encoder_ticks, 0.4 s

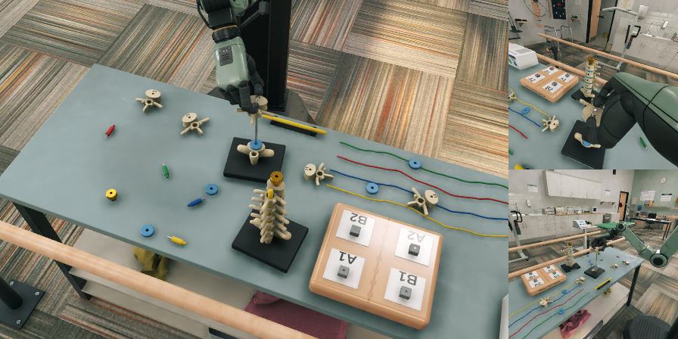R joints -2 12 115 20 -84 16, 628 132 227, 4 45 -89, 100 0 4, 15, tips 23 32 129, 23 79 131, 8 54 76, -14 52 67. Torso joints 702. Base. Camera 1452 271 1097, -58 -10 -81, -18 98 1
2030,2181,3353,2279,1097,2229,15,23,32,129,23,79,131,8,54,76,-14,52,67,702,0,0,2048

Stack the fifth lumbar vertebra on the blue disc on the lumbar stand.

2033,2134,3263,2297,1225,2174,0,22,43,125,25,67,126,8,54,76,-14,52,67,702,0,0,2048
